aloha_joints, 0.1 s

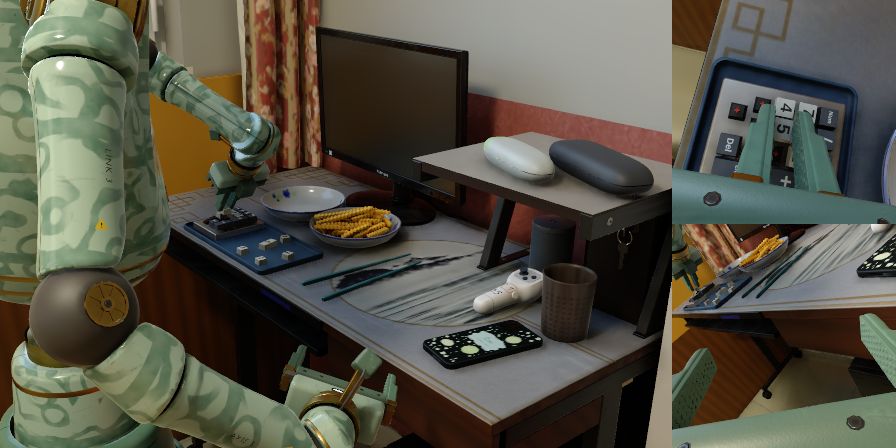R joints -13 37 -12 73 -57 75 -136, 317 -267 48, 50 86 -10, 82 -51 -27, 110. L joints 46 53 -80 98 84 -125 21, 342 418 59, -16 60 -79, 97 26 0, 15. Torso joints 386. Base. Camera -31 -1086 579, 36 87 -35, 92 -38 -1
[0.801, 0.922, -1.403, 1.702, 1.466, -2.181, 0.361, 0.14, -0.222, 0.649, -0.218, 1.278, -0.992, 1.308, -2.368, 1.00, 0.386, 0.000, 0.000, 0.000]

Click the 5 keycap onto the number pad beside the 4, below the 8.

[0.789, 0.912, -1.405, 1.684, 1.432, -2.152, 0.342, 0.00, -0.222, 0.649, -0.218, 1.278, -0.992, 1.308, -2.368, 1.00, 0.386, 0.000, 0.000, -0.001]
